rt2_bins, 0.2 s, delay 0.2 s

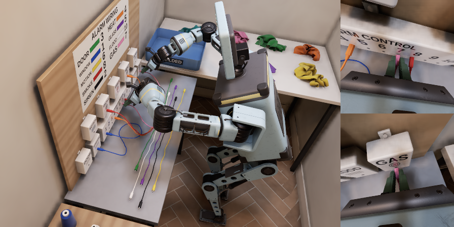R 674 -299 882, 63 -1 -78, -1 -100 0, 11. L 676 30 876, 64 0 -77, 0 -100 -1, 11. Base. Camera 248 1186 1975, 11 -72 -69, -97 -22 9

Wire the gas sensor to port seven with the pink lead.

0 133 128 128 128 128 128 255 133 128 128 128 128 128 255 128 128 128
